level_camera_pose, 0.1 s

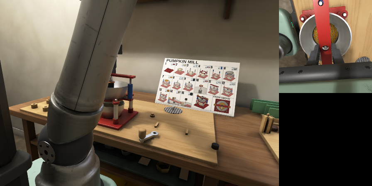R -115 94 658, 0 100 0, 39 0 92, 28. Base. Camera 1117, 1 26 97, 100 -5 0
R471523414500600500539500592028 B500500500

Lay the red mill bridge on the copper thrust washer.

R471524414500600500539500592000
